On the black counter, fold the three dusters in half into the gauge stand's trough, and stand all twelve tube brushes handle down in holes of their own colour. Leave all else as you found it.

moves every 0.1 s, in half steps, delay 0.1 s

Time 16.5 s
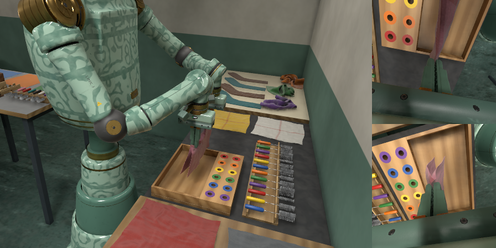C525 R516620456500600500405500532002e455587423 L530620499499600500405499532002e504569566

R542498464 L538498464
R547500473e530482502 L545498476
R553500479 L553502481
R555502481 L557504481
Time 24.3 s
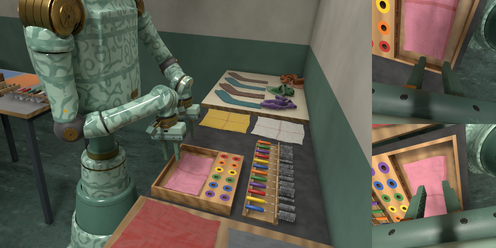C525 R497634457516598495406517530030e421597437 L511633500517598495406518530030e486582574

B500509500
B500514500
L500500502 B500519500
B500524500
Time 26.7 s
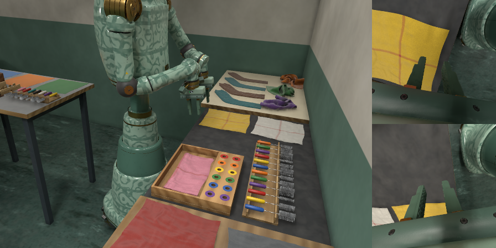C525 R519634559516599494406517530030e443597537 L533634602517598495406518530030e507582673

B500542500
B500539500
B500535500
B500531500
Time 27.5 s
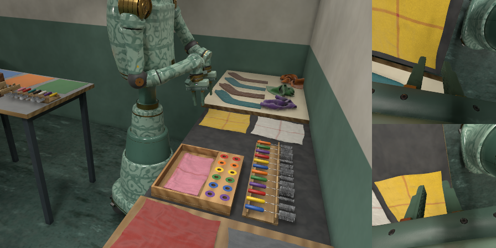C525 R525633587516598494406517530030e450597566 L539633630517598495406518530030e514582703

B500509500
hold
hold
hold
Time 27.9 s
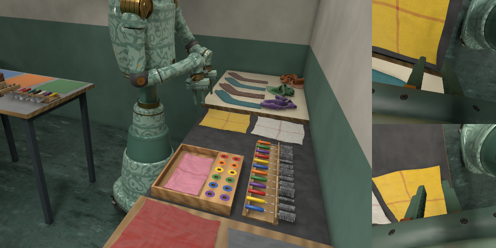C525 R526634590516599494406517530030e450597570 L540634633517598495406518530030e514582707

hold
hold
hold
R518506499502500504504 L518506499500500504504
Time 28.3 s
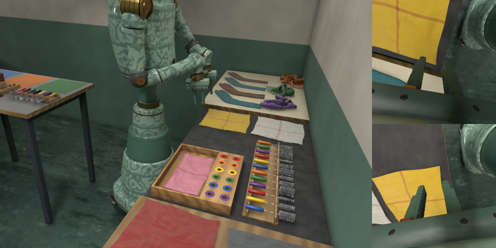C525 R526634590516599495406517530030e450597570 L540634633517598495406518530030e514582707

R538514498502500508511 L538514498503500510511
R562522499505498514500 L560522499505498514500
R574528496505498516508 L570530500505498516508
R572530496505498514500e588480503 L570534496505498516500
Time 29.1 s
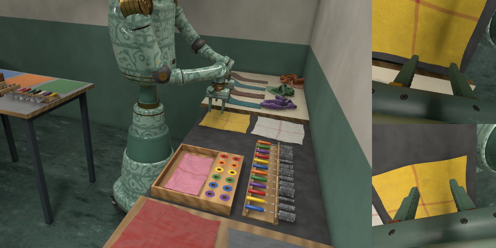C525 R549645589500600499404500529055e477591574 L562645632500600500404500530055e524578694

R536538492e536482508 L536536492
R530540492e532484504 L528538493
R524538493 L524538495
R516530495 L516532497
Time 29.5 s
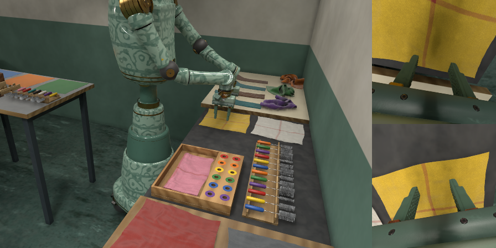C525 R556653587500600500404500529055e485587575 L569653631499600500404499529055e526577686

R508520500 L508522498
R502510500 L502510498
L500502500
R500500500
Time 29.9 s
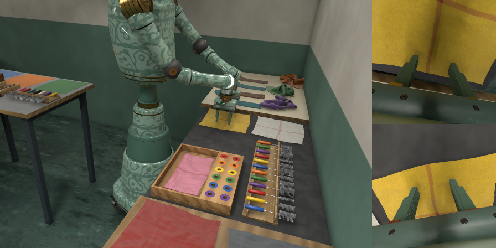C525 R558657587500600500404500529055e488585576 L571657630500600500404500529055e526577681

hold
hold
R498506500 L500506500
R498512500e506498494 L500512500
R500518500 L500516500
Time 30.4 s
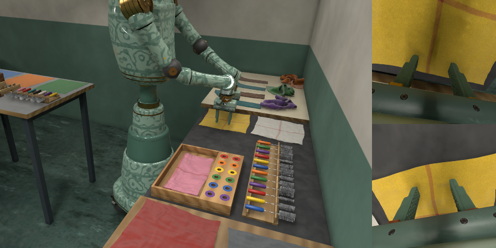C525 R558658587500600500404500530055e488585576 L571658630500600500404500529055e526577681

R502520498 L498518500
R500518500 L498516500
R498514500 L500514500
R498510500 L500510500
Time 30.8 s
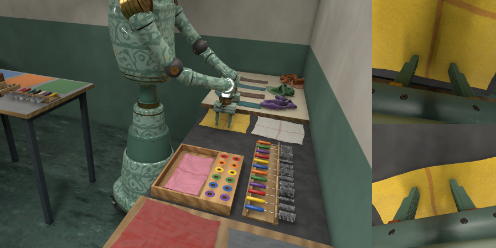C525 R558662587500600500404500529055e490584576 L571662630500600500404500529055e525577678

R500506500
L498506500
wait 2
R500502500500500500492 L498506500500500502493
hold
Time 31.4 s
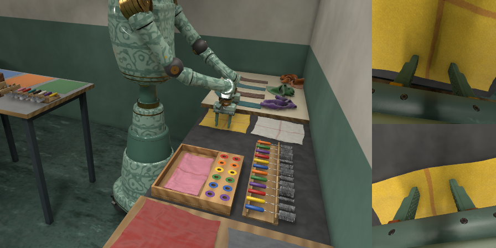C525 R558663587500600500404500530055e491583576 L571662630501600500404501529055e525577677

hold
hold
R500502500500500500494 L496506500500500502493
hold
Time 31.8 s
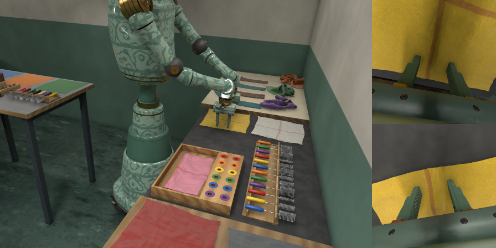C525 R558663587501600500404501530047e491583576 L572662630501600500404501529048e525577677

hold
hold
R500502498500500500494 L496506502500500502494
hold
hold
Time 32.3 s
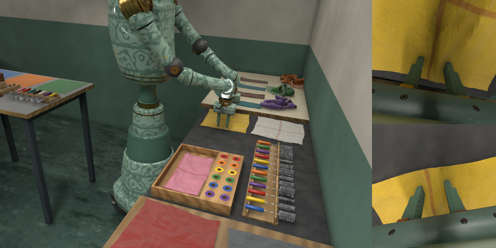C525 R558663587501600500404501530036e491583576 L572662630501600500404501529036e526577677

hold
R500502498500500500493 L496506502500500502493
hold
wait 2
R498502500500500500494 L496506502502500500493
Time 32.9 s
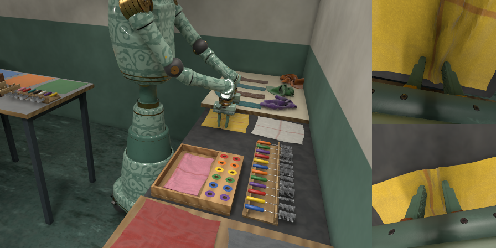C525 R558663587501600500404501530029e491583576 L572662630500600499404501529030e526577677

hold
L496506502500500502500
hold
R500502500500500502494 L496506502500500502494
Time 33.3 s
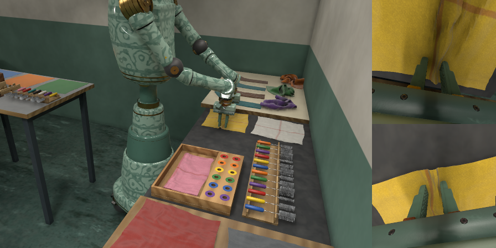C525 R558663587501600500404501530023e491583576 L572662630501600500404501529023e525577677

hold
hold
hold
R498502498500500500494 L496506502500500500493
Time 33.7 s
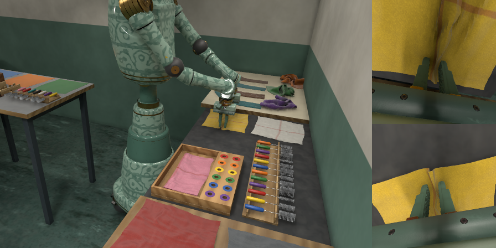C525 R558663587500600500404500530017e491583576 L572662630500600500404500529018e526577677

hold
hold
hold
R498502500500500500496 L496506502502500502496
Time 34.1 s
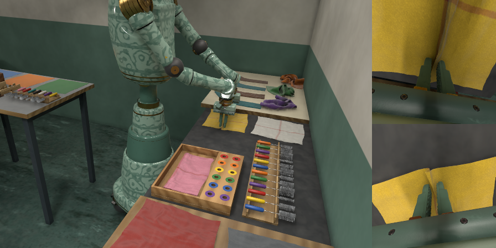C525 R558663587500600500404500529011e491583576 L572662630501600499404501529011e525577678

hold
R500502498500500500503 L498506500500500500503
hold
R500502500500500500495 L498506502500500502495
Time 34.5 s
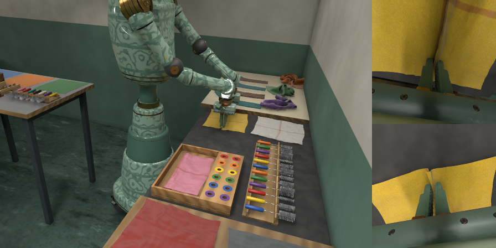C525 R558663587501600500404500529006e491583576 L571662630501600500404501529006e525577678

hold
L500506500500500500500
hold
hold
hold
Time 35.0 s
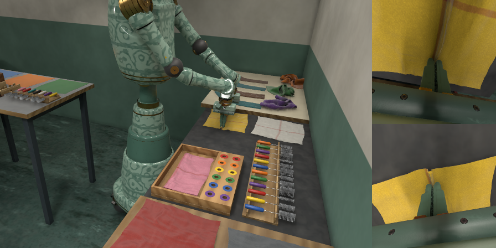C525 R558663587501600500404501529002e491583576 L571662630500600500404500529002e525577678

R500498498 L500502500
R500494498 L500498500
R500486500 L500490500
R500480500 L500482502
R500474500 L498476502
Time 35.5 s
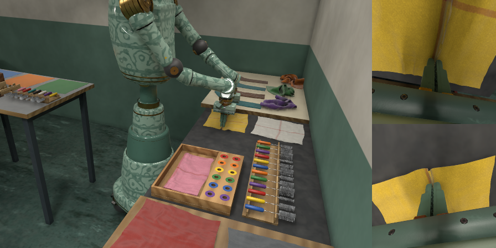C525 R558662587501600500404500529002e490584576 L571662630500600500404500529002e525577678

R500470500 L498472502
R498468500 L500470500
R498466500e495504486 L500468498
R498464500e499504484 L500464498
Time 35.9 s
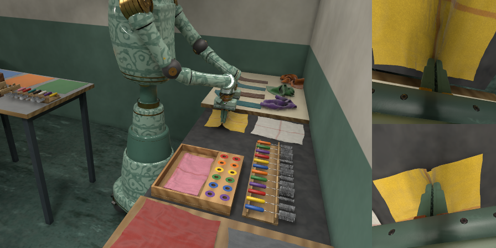C525 R558656587501600500404501529002e488585575 L571656630500600500404500529002e526577682

R500460500 L500458500
R500456500 L500454500
R500452500 L500452500
R500448500e502500500 L500448500
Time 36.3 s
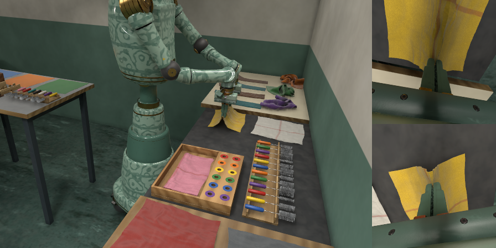C525 R558648587501600500404501529002e487586572 L571649630500600500404500529002e527576686

R500444500 L500444500
R498440500 L500440500
R498438500 L500438500
R500436500 L500434498
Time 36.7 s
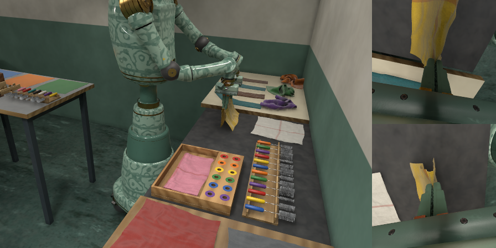C525 R558635587501600500404501529002e487586570 L571635630501600500404501529002e529574690

R500434500500500502500 L500434500
R500446498 L498446500
R500462500 L498460500
R500480500 L498480500
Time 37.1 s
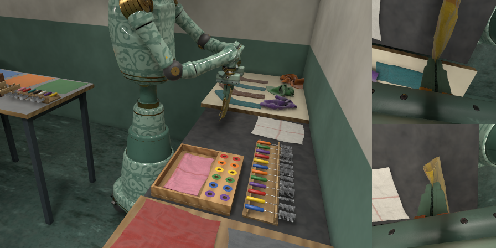C525 R558623587501600500404501529002e491584565 L571623630501600500404501529002e533570692

L500494500
hold
R498500500
hold
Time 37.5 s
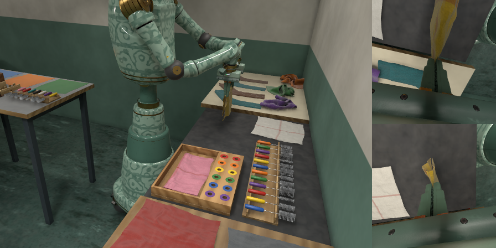C525 R558620587500600500404500529002e492583564 L571620630500600500404500529002e533569692

B500497500
B500493500
B500487500
B500481500
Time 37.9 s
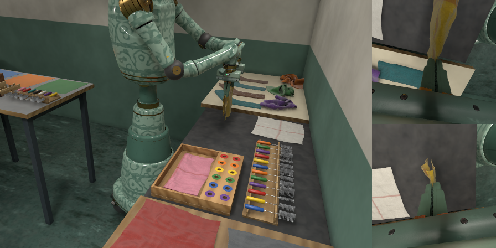C525 R558620586500600500404500529002e492583563 L571620629500600500404500529002e533569691

B500475500
B501470500
B501466500
L500498498 B500461500
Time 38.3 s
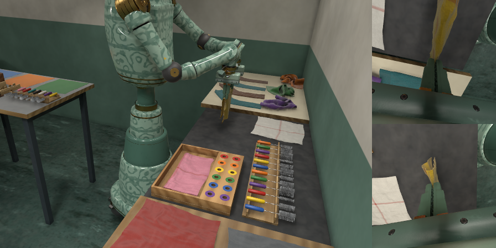C525 R556620576500600500404500529002e490583553 L569620619500600500404500529002e531569681

B500456500
R498498498 B500452500
B501449500
B501446500
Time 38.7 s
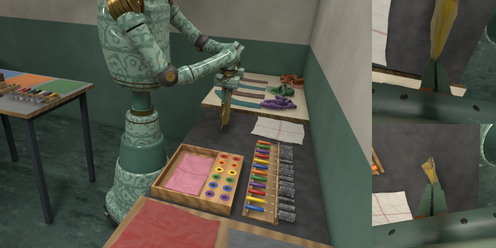C525 R552620558500600500404500529002e486583535 L565620601500600500404500529002e527569663

B501443500
B500441500
B500440500
B500439500
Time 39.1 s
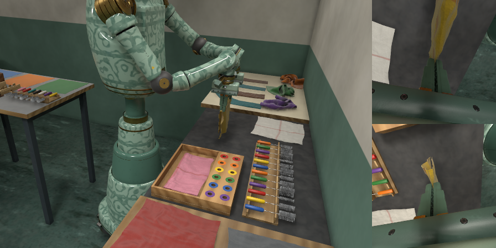C525 R547620534500600500404500529002e481583511 L560620577500600500404500529002e522569640

B501438500
B501438500
B501438500
B500439500
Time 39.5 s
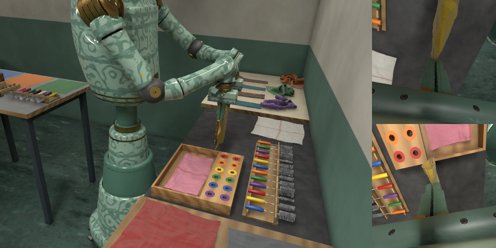C525 R542620508500600500404500529002e475583485 L555620551500600500404500529002e517569614

B500441500
B501444500
B501447500
B501450500
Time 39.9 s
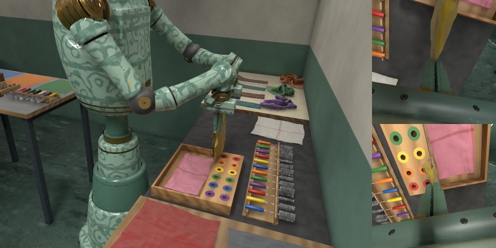C525 R536619483500600500404500529002e470583461 L549620526500600500404500529002e512569589

B500453500
B500457500
B500462500
B501467500
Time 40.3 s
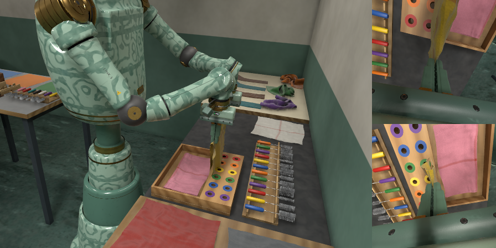C525 R533620466500600500404500529002e466583441 L546620509500600500404500529002e507569569

B501472500
B500477500
B500482500
B500488500
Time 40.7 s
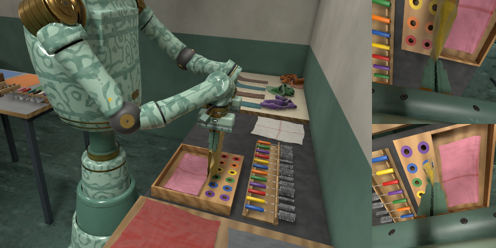C525 R530620452500600500404500529002e464583428 L543620495500600500404500529002e505569557

B500494500
hold
hold
hold
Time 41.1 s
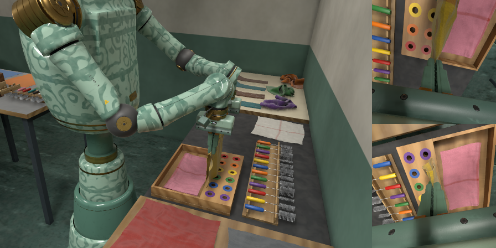C525 R529620448500600500404500529002e463583425 L542620491500600500404500529002e504569554

hold
hold
R508500496 L508500496
R516504491 L517502489
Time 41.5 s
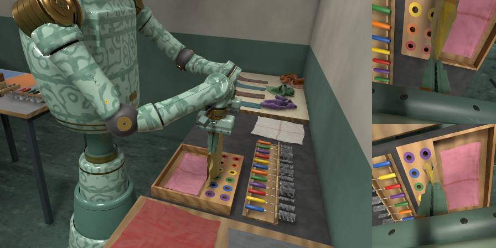C525 R529620448500600500404500529002e463583425 L542620491500600500404500529002e504569554

R521508485500502500500 L523508485500502500500
R521512485 L523512483
R512516491500502498500 L513516489
R498520498 L500520498500500498500
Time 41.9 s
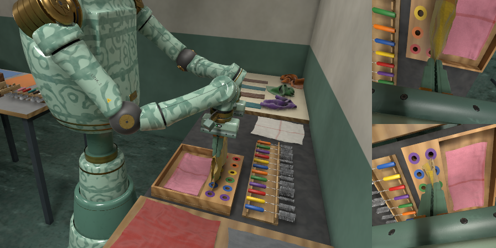C525 R533621446500600500405499530002e465582427 L547621489500600500405500530002e505568549

R486524503498500496500 L486524505498500496500
R480528507498500494500 L480526507498500494500
R476528507498500494500 L476528507498500492500
R476524507498500494500 L474524507498500492500
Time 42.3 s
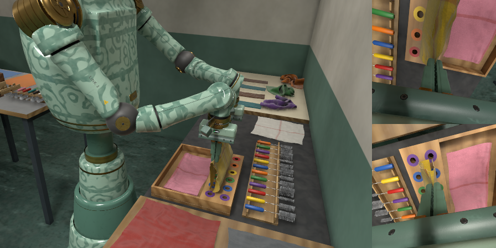C525 R531627446502600500405502531002e461585430 L545626489502600499405502530002e503571550

R472520509498500492500e462520504 L472520509498500494500
R469518512497500490500 L469518512498500492500
R467516512497500490500 L466516510497500490500
R465516512498500492500 L465516512497502490500
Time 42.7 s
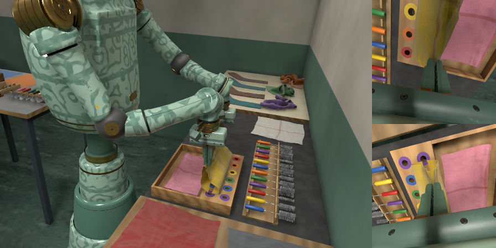C525 R526631448508600498405509531002e452589431 L539631491508600497405508530002e499575555

R467518512496500492500 L467518512498502492500
R468520510495500490500 L468518510498500492500
R468520510497500490500 L468520510497500490500
R470520510497500490500e452512505 L468522510495500490500
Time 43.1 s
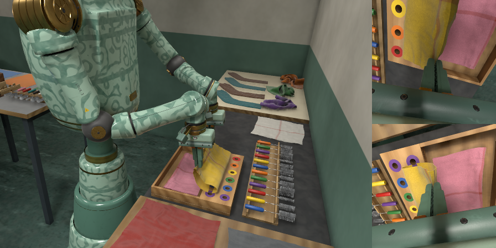C525 R519635450515599495406516530002e442593434 L532635493515599496406515530002e494578561

R470522510495500490500e458510494 L470522510495500490500
R472524509495500490500e458510496 L472524509497500490500
R472526509497500490500 L472524507497500490500
R472526509497500490500 L472524509497500490500
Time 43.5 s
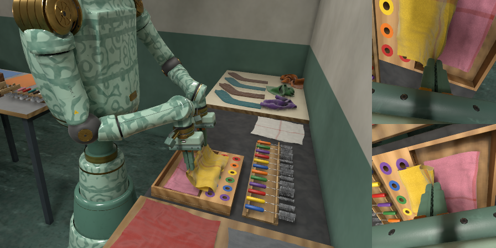C525 R512640452522597493407523530002e432595434 L526640495522597493407523530002e488581566

R474524509497500490500 L474524509497500490500
R474524509497500490500e464502494 L474524509495500490500
R474524507497500490500e465502490 L474524507495500490500
R476524505497500490500 L476524507497500490500
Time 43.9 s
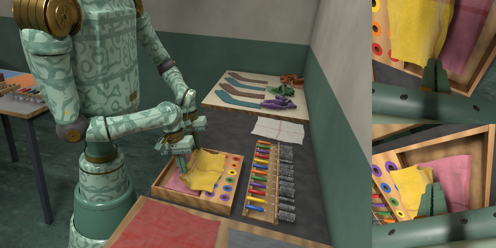C525 R507646454529595491409530529002e423596435 L521645497529595491409530529002e483583570

R476524507497500490500 L478524507498500492500
R476524509498500492500e463496518 L476522507498500492500
R478520507498500492500e467496518 L478522507498500492500
R480518505498500492500 L480518507498500492500
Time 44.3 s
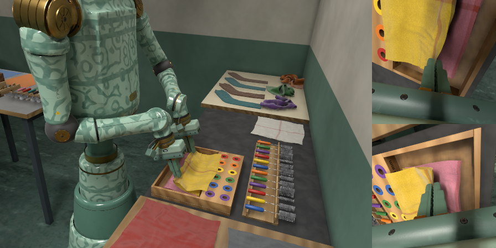C525 R502651455535593489411537529002e415596436 L516651498535593489411537528002e478584573

R482516505498500494500 L480518507498502494500
R482514507498500494500 L482514505498502494500
R486512505 L488510505
R490508503 L490506505
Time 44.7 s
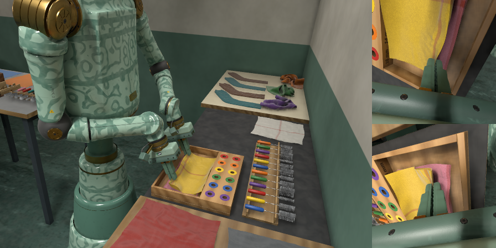C525 R498655457540591488413541528002e409595437 L512655499539591487413542528002e474585575

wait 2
R500500500
L500500500
hold
R496498502500500504500 L496500500502500504500
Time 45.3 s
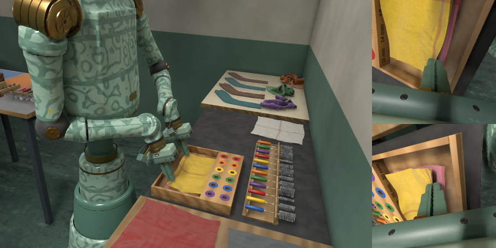C525 R497656457540591488414542528002e408595438 L510656500540591487414542528002e473585575

R492498502502500508500 L492500500502500508500
R490500505505500512500 L490498503503498512500
R490500503505500512500 L490498503505498512500
R490500503503500512500e514502491 L490500503505500512500
